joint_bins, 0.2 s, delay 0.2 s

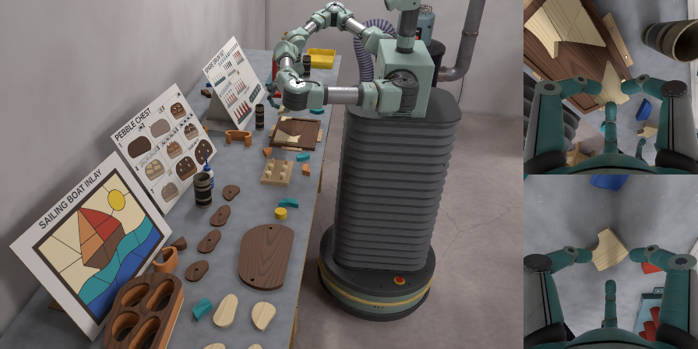R joints 110 53 -115 115 -110 92 -111, 444 -277 44, 0 0 -100, 80 -60 0, 57, tips 0 -36 138, 32 18 138, -32 18 138. L joints 91 14 -80 98 -132 125 35, 465 8 93, 0 1 -100, 100 -10 0, 30, tips 0 24 132, 20 -11 132, -20 -11 132. Torso joints 326. Base. Camera 347 1820 981, 10 -83 -55, -99 -11 0

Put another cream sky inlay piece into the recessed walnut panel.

128 128 128 128 128 128 128 103 128 128 128 128 128 128 128 128 128 125 128 127 128 127 125 129 46 128 128 128 128 128 128 128 128 128 128 128 128 128
